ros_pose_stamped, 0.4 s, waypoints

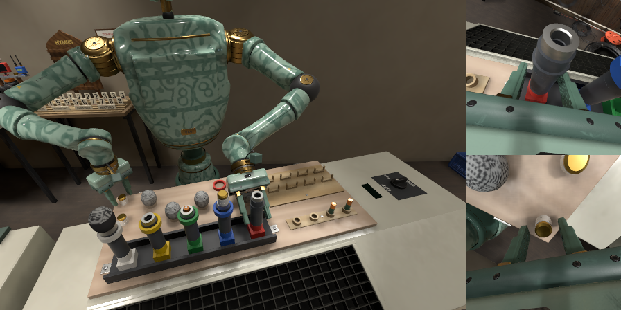R 340 -250 23, -1 0 -100, 71 -71 -1, 45. L 572 144 74, 85 3 -52, 3 -100 -1, 49. Base. Camera 902 18 523, -80 17 -58, 23 97 -4
right_pose: {position: {x: 0.3397, y: -0.2495, z: 0.0229}, orientation: {x: -0.924, y: -0.382, z: 0.004, w: 0.002}}
right_gripper: {position: 0.0453}
left_pose: {position: {x: 0.5718, y: 0.1442, z: 0.0743}, orientation: {x: -0.873, y: -0.011, z: -0.488, w: 0.009}}
left_gripper: {position: 0.0492}
base: {forward: 0.0000, left: 0.0000, turn_left: 0.000}

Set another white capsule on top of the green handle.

right_pose: {position: {x: 0.3402, y: -0.2490, z: 0.0146}, orientation: {x: -0.924, y: -0.383, z: 0.003, w: 0.002}}
left_pose: {position: {x: 0.5723, y: 0.1446, z: 0.0746}, orientation: {x: -0.874, y: -0.005, z: -0.487, w: 0.004}}
